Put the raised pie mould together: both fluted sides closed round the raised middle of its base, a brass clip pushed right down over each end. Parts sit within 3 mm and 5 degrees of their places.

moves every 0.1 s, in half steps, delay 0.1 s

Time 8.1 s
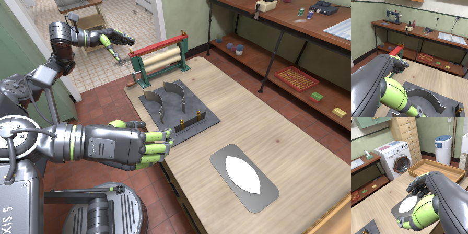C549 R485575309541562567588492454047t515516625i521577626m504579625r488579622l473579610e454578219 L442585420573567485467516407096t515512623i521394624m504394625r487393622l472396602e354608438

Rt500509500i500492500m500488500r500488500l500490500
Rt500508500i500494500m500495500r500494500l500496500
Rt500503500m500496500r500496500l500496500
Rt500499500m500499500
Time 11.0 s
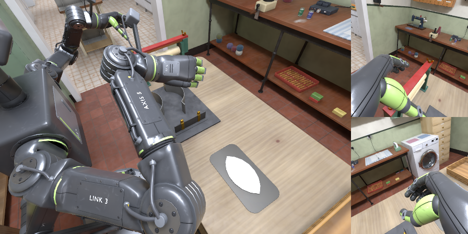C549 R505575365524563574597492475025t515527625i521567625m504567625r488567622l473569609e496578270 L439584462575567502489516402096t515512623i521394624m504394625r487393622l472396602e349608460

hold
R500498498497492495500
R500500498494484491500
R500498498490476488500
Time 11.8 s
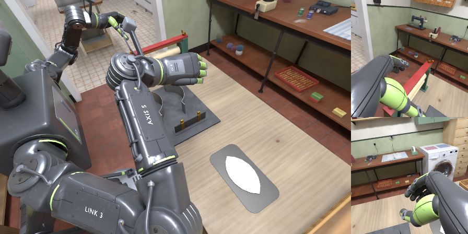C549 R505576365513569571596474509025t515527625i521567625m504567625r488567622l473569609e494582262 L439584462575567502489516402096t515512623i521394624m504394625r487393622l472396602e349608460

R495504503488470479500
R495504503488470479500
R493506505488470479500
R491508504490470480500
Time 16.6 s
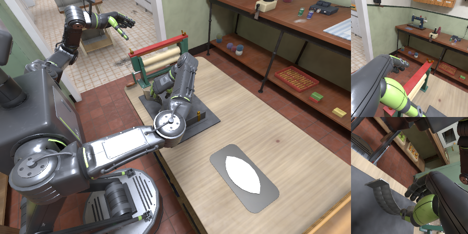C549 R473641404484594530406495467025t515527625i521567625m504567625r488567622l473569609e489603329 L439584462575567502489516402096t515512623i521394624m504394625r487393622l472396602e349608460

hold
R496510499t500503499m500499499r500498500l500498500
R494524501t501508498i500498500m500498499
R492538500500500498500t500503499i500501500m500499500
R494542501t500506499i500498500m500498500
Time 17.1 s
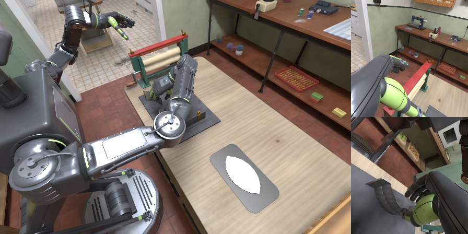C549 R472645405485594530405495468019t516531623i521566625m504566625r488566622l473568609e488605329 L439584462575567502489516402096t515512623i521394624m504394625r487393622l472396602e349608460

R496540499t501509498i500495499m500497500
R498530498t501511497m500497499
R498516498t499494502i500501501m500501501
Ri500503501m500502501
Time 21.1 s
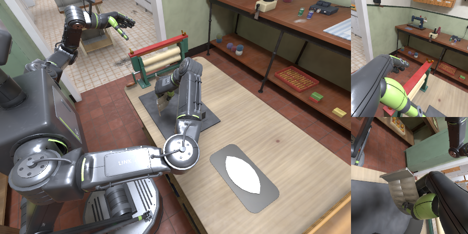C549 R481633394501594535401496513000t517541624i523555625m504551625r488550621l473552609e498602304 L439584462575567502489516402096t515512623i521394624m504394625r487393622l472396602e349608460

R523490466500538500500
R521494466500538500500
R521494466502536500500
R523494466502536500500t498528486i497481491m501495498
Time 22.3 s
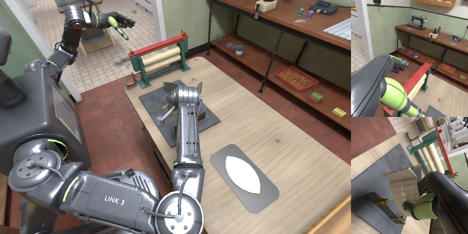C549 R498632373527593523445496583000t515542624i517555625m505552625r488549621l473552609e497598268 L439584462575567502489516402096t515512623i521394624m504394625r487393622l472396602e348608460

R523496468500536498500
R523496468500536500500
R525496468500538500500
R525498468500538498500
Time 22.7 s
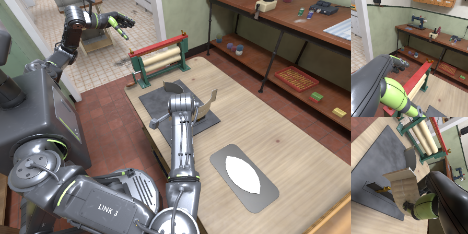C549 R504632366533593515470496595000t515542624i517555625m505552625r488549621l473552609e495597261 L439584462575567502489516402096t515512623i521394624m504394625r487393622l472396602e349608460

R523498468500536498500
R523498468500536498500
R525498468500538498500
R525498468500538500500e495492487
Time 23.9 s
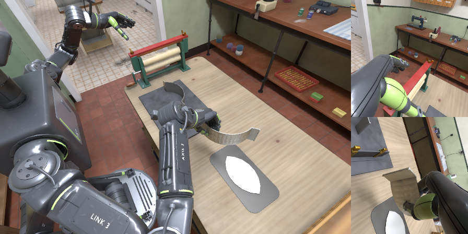C549 R521632345534593484551496586000t514542624i517555625m505552625r487550621l473552609e492596255 L439584462575567502489516402096t515512623i521394624m504394625r487393622l472396602e349608460

R525506468498538498500
R524508470500538498500
R524508470500536498500e504498511
R527512469498536500500
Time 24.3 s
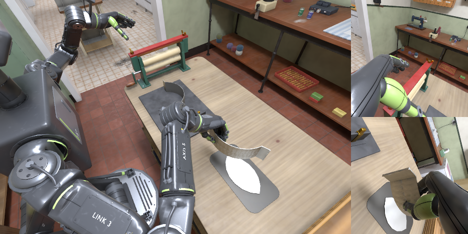C549 R527635339529592475573495568000t514542624i517555625m505552625r487550621l473552609e492596256 L439584462575567502489516402096t515512623i521394624m504394625r487393622l472396602e349608460

R527514469498536500500
R525524468498536498500
R527532469500536498500
R524550472500534498500t498526487i503481491r501497499
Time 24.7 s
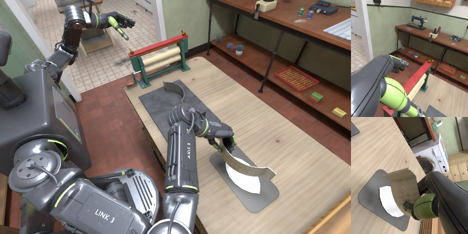C549 R533640332521592468589495545000t514542624i517555625m505552625r487550621l473552609e493599258 L439584462575567502489516402096t515512623i521394624m504394625r487393622l472396602e349608460

R519562475498528498500
R511562484498516500500
R503550495500506500500i501482492r501495498
R498526498e501504506
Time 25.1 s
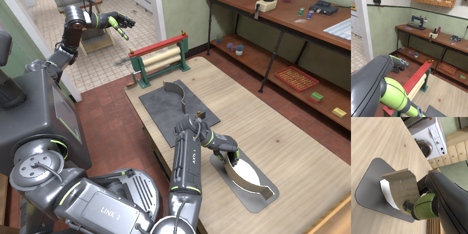C549 R535654328516592465595496532000t515542624i519555625m505552625r487551622l472552609e493604260 L439584462575567502489516402096t515512623i521394624m504394625r487393622l472396602e349608460

hold
hold
hold
R500508500496500497500
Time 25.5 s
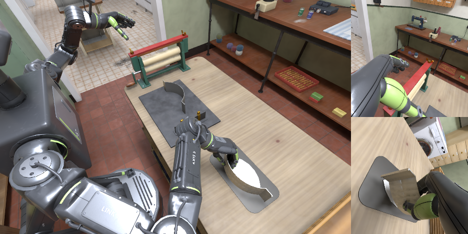C549 R535655328517592465595495532000t515542624i519555625m505552625r487551622l472552609e493604260 L439584462575567502489516402096t515512623i521394624m504394625r487393622l472396602e349608460

R500518502495500497500
R499524504495500497500
R501524504495500495500
R501522504
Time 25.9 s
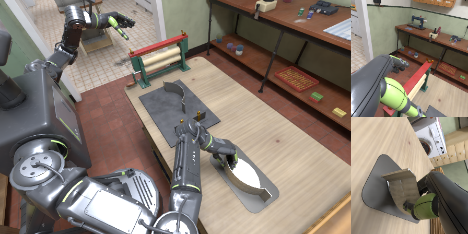C549 R536660329519590461594494532000t515542624i519555625m505552625r487551622l472552609e494606263 L439584462575567502489516402096t515512623i521394624m504394625r487393622l472396602e349608460

R502516502
R504508503
R504502501
R504498501
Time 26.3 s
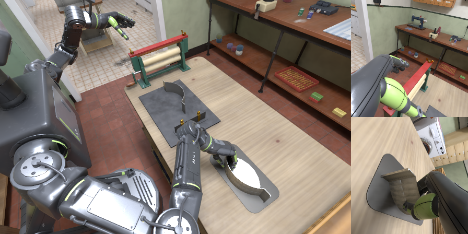C549 R537662330519590461594494532000t515542624i519555625m505552625r487551622l472552609e494607264 L439584462575567502489516402096t515512623i521394624m504394625r487393622l472396602e349608460

R504498501
hold
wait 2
R498500498t498514495i501491497m500497499r500497499
Rt500499500i500499500m500499500r500499500
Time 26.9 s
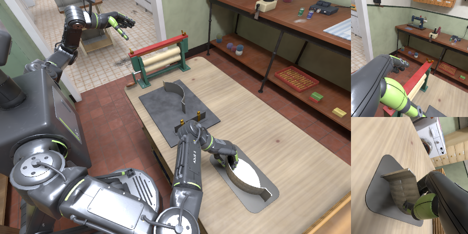C549 R537662330519590461594494532000t515541624i519555625m505552625r487551622l472552609e494607264 L439584462575567502489516402096t515512623i521394624m504394625r487393622l472396602e349608460

Rt500498500i500502500m500502500r500502500l500502500
Rt500496500i499504500m500504500r500504500l500505500
Rt500493500i500508500m500508500r500509500l500511500
Rt500492500i501508500m500509500r501508499l500509500
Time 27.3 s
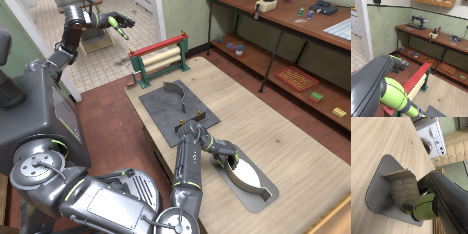C549 R537662330519590461594494532007t515536624i519560625m505556626r487555622l473558609e494607264 L439584462575567502489516402096t515512623i521394624m504394625r487393622l472396602e349608460

Rt500495500i501503500r500508500l500507501
Ri501500500m499503500r500504500
Ri501498500
Ri501499500
hold
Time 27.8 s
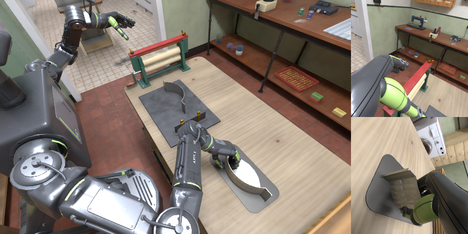C549 R537662330519590461594494532016t515531624i521562625m504563625r487563622l473565610e494607264 L439584462575567502489516402096t515512623i521394624m504394625r487393622l472396602e349608460

hold
hold
hold
R500498500
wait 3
R498476500t500495500i500504500m500504500r500505500l500505500
R498452500
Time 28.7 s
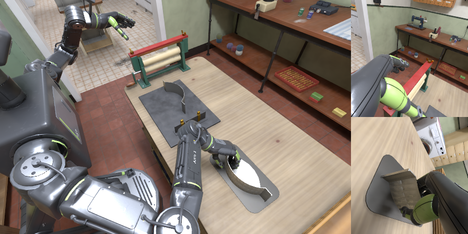C549 R537662330519590461594494532016t515531624i521562625m504563626r487563622l473565610e494607264 L439584462575567502489516402096t515512623i521394624m504394625r487393622l472396602e349608460

R497430504i500504500
R493422513502498502500t500499500r500501500
R482434537507494506500e510472518
R471454561513490509500e513478535
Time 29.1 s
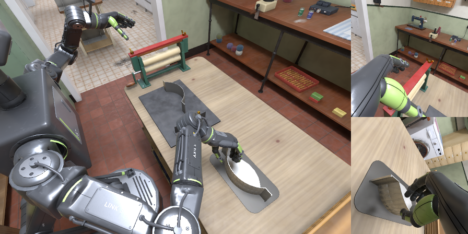C549 R536648333519591462594494533025t515527624i521567625m504567626r487568622l473570610e496601266 L439584462575567502489516402096t515512623i521394624m504394625r487393622l472396602e349608460

R465476581514488511500
R463488590516488511500
R460494594518486512500
R458496595520486512500
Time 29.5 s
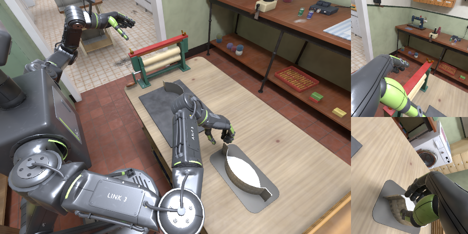C549 R529643352514596474591498541025t515527624i521567625m504567626r487568622l473570610e498602277 L439584462575567502489516402096t515512623i521394624m504394625r487393622l472396602e349608460

R458496594518488512500
R460496594518486512500e504504560
R460494594520486510500
R460494594520486510500
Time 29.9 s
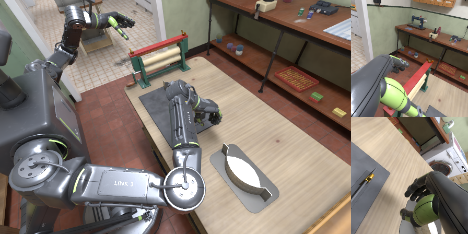C549 R519643373507599488586500551025t515527624i521567625m504567626r487568622l473570610e499604290 L439584462575567502489516402096t515512623i521394624m504394625r487393622l472396602e349608460

R460496594520486512500
R460496594520486512500
R461496592518488512500e490508559
R461496592518488512500e486510560
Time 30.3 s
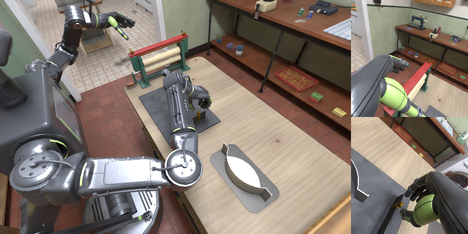C549 R510642395498600503581500559025t515527624i521567625m504567626r487568622l473570610e497606304 L439584462575567502489516402096t515512623i521394624m504394625r487393622l472396602e349608460

R462496594520486510500e483510562
R462498594520486510500
R463498588518488512500
R464496585518488512500
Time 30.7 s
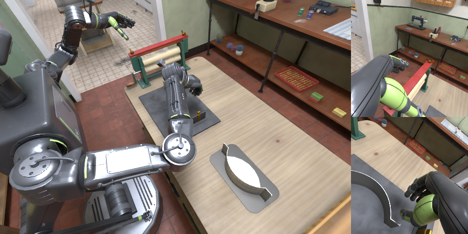C549 R500642419487598516574499568025t515527624i521567625m504567626r487568622l473570610e493609317 L439584462575567502489516402096t515512623i521394624m504394625r487393622l472396602e349608460

R467500581518488510500
R468504575517490508500
R475508560513492507500
R483512543509494504500
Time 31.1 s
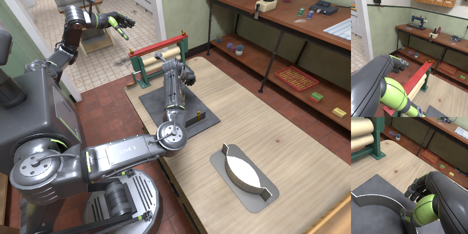C549 R494643435479595525569496573025t515527624i521567625m504567626r487568622l473570610e487611328 L439584462575567502489516402096t515512623i521394624m504394625r487393622l472396602e349608460

R492508521506498501500
R497500504504500501500
hold
hold
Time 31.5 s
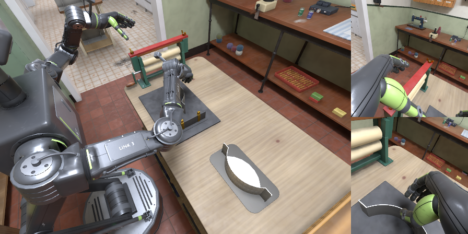C549 R492644439477593528567495574025t515527624i521567625m504567626r487568622l473570610e485613330 L439584462575567502489516402096t515512623i521394624m504394625r487393622l472396602e349608460

hold
hold
R499514496500498500500t500503500i500499500m500499500r500498500l500498500e500502500
R497530493498498502500t501507498i500496499m500497499e498508498
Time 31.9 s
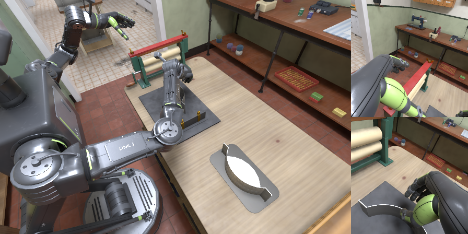C549 R492646439477593528567495574024t515527624i521567625m504566626r487567622l473569610e485613330 L439584462575567502489516402096t515512623i521394624m504394625r487393622l472396602e349608460

R499538494t500502500i500498500m500499500
R499534496t500505499i500497499m500498499
R499520496t500498501i500501500m501500500
Rt500498501m500500501
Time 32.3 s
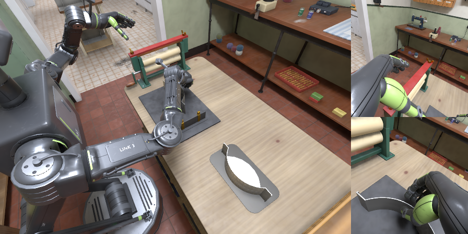C549 R492653439476593527567496574017t515532623i521564625m504564625r487566622l473568610e485616330 L439584462575567502489516402096t515512623i521394624m504394625r487393622l472396602e349608460

Ri500501501m500501501
hold
R500500498t500505500i500496500m500494499r500494500l500494500
R500512498i500495500
R498524498t500505500i500495500m500494500r500494500l500494500
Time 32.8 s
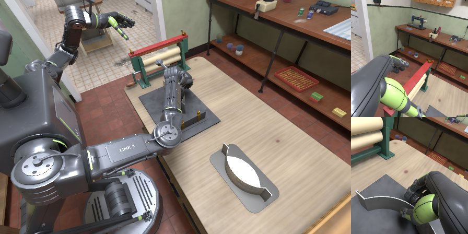C549 R492654439476593527567496574013t515533624i521562625m504561625r487561622l473563610e484617330 L439584462575567502489516402096t515512623i521394624m504394625r487393622l472396602e349608460

R498528498t500505500i500495500m500495500r500494500l500494500
R498526498t500504500i500495500m500495500r500494500l500494500
R498514498t500505500i500495500m500495500r500494500l500494500
Rt500505500i500495500m500495500r500495500l500495499
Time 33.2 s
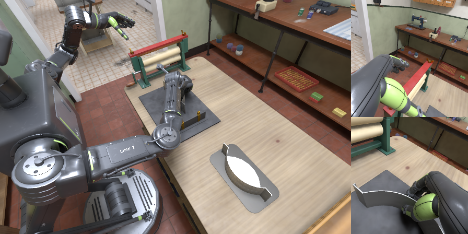C549 R491660439476593526567496574003t515538625i521556626m504555625r487554622l473556610e483619329 L439584462575567502489516402096t515512623i521394624m504394625r487393622l472396602e349608460

Rt499500500i500494500m500496500
Rt500507497i500496498m500499499r500497499l500497500
Rt502518492i499492495m500497497
Rt503528487i499488493m500495496
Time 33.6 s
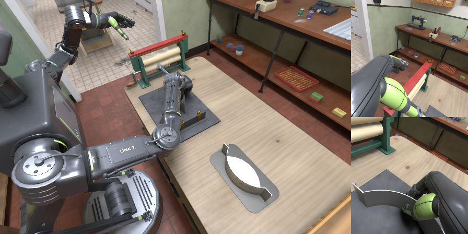C549 R492660439476593526567496574000t515541624i521554625m504553625r487550621l472552609e483619329 L439584462575567502489516402096t515512623i521394624m504394625r487393622l472396602e349608460

Ri499486494r500499500
Ri499485494m501493497
Ri498484493r501496498
Rt503525488r501495498
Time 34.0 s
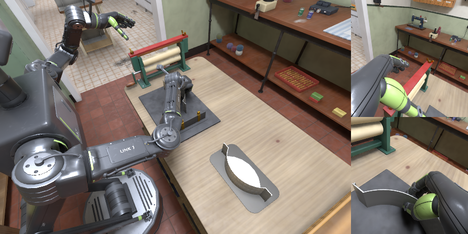C549 R491660439476593527567496574000t516542623i523554625m504553625r487550622l473552609e483619329 L439584462575567502489516402096t515512623i521394624m504394625r487393622l472396602e349608460

Rt503526487m500492496
R501494496r501496498
R501474496
R499450496m501493496
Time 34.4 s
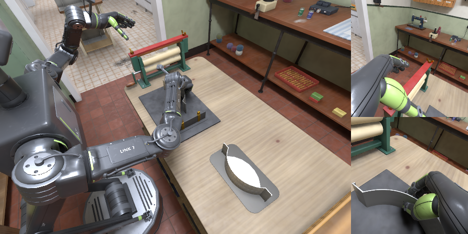C549 R492658439476593527567496574000t516542623i524553625m503552625r488549621l473552609e484619329 L439584462575567502489516402096t515512623i521394624m504394625r487393622l472396602e349608460

R501428494
R504418489e516456499
R513432478500498500500t502526487i496484492
R518454473
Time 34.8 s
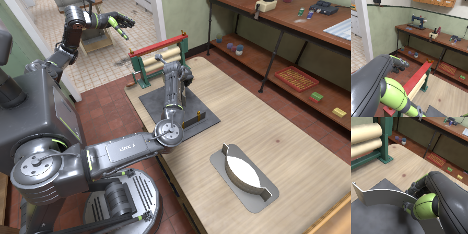C549 R493643436476593527567496575000t517542623i524553625m504552624r488549621l473552609e487611328 L439584462575567502489516402096t515512623i521394624m504394625r487393622l472396602e349608460

R512476480
hold
hold
hold
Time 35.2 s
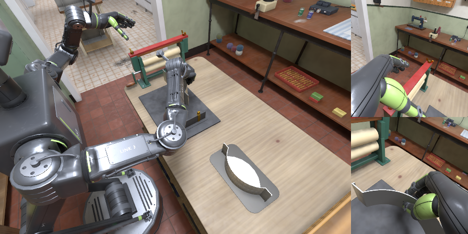C549 R495640434476593527566496575000t517541624i524553625m504552624r488549621l473552609e488610326 L439584462575567502489516402096t515512623i521394624m504394625r487393622l472396602e349608460

R508480483
R521466466
R538466443
R549476428
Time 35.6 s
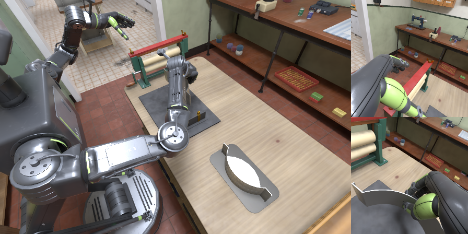C549 R499636428476593527566496575000t517541624i524553625m504552624r488549621l473552609e492609320 L439584462575567502489516402096t515512623i521394624m504394625r487393622l472396602e349608460

R555482419500502500500
R556488418498502500500e522494431
R558490416
R561490412
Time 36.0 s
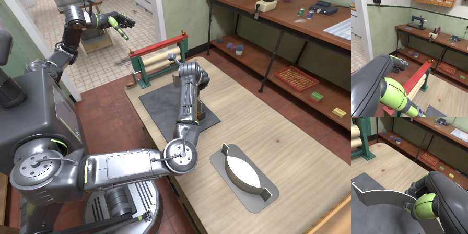C549 R512633411477594526567496574000t517541624i524553625m504552624r488549621l473552609e497608305 L439584462575567502489516402096t515512623i521394624m504394625r487393622l472396602e349608460

R561494410i496483492
R561494410498502500500
R563496411
R561498410i503484493
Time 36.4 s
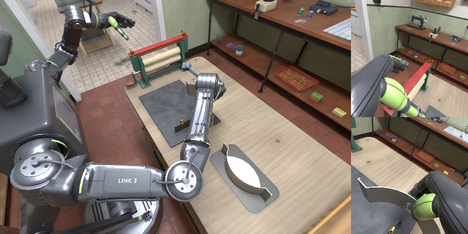C549 R526633392477594526568496573000t515542623i516554625m504552624r488547620l473552609e498609290 L439584462575567502489516402096t515512623i521394624m504394625r487393622l472396602e349608460

R564498409e500492441
R561496410498502500500
R563496411t501526487i496483491m501494497
R563500411
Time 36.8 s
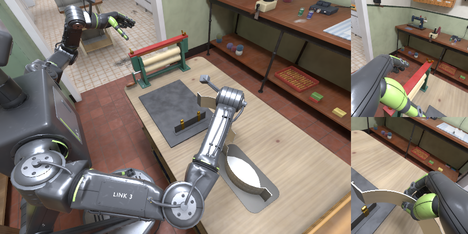C549 R542633370477594526568497573000t517541624i522553625m504552624r488548620l473552609e497608278 L439584462575567502489516402096t515512623i521394624m504394625r487393622l472396602e349608460

R563506411
R560508414498502500500t501526487i499484492
R555512419
R550518427
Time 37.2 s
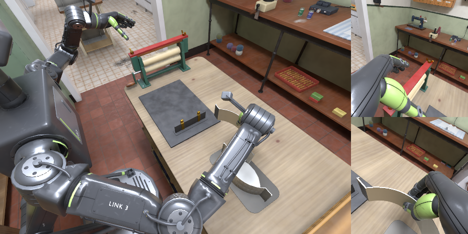C549 R554635354477594525569497572000t515542623i516554624m504552624r488546620l473552609e496608271 L439584462575567502489516402096t515512623i521394624m504394625r487393622l472396602e349608460

R547526432i503484493r499500500
R544534436498502498500e497504493
R538548446e496508497
R530560455e499516506
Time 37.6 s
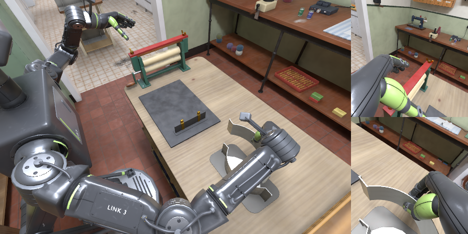C549 R564644340478594525569497572000t515542623i516554624m504552624r487547620l473552609e495609270 L439584462575567502489516402096t515512623i521394624m504394625r487393622l472396602e349608460

R517558475e498518510
R506548491e498516508
R498526498
R498506500
